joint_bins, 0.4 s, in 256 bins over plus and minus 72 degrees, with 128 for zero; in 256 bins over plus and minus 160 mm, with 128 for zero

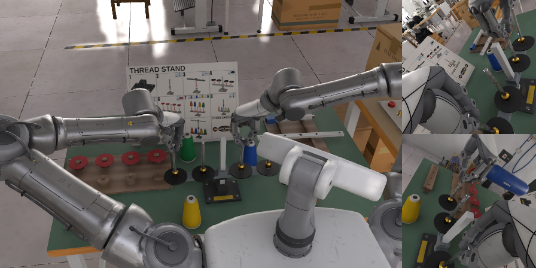R joints 110 60 -97 125 95 -35 22, 553 -27 225, -1 -1 -100, 39 92 -1, 0, tips 17 43 134, 25 61 135, 7 56 134, -11 46 61. L joints 109 82 -104 135 80 -41 41, 553 189 225, -1 2 -100, -76 65 2, 0, tips 17 -42 134, 25 -56 135, 6 -59 136, -11 -45 61. Torso joints 560. Base. Camera -358 210 1028, 76 -9 -64, -12 -99 -1

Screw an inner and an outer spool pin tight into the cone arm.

132 123 122 141 78 97 229 1 128 128 128 128 128 128 128 128 128 128 128 128 115 121 152 102 203 112 13 1 127 128 128 128 128 128 128 128 128 128 127 128 129 128 128 128
